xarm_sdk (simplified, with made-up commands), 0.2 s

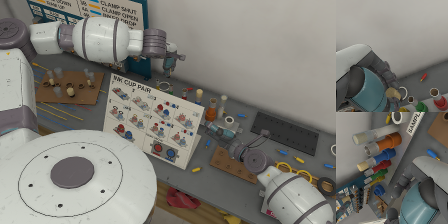R 631 4 189, -2 97 26, 45 24 -86, 11, tips 24 36 133, 26 80 136, 9 55 93. L 744 245 251, 0 1 -100, -95 -32 0, 15, tips 22 -40 153, 34 -75 155, 9 -76 154. Base. Camera 40 -209 1059, 51 33 -80, 55 -84 1
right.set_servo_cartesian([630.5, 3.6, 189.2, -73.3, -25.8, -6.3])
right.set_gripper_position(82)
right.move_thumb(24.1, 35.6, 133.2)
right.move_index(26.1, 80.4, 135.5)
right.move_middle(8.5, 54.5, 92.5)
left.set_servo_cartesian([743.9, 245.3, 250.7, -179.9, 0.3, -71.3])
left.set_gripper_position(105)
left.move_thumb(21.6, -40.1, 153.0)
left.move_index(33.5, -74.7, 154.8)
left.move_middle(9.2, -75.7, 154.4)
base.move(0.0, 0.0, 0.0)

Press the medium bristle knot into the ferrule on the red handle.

right.set_servo_cartesian([630.7, 4.0, 190.0, -73.4, -25.7, -6.3])
right.set_gripper_position(81)
right.move_thumb(24.1, 36.4, 133.2)
right.move_index(26.1, 80.3, 135.5)
right.move_middle(8.5, 54.6, 92.6)
left.set_servo_cartesian([756.5, 205.5, 252.4, -179.7, 0.1, -75.8])
left.set_gripper_position(4)
left.move_thumb(22.6, -47.3, 151.1)
left.move_index(32.8, -70.4, 153.4)
left.move_middle(8.7, -72.7, 153.2)
base.move(-0.1, 0.0, 0.0)
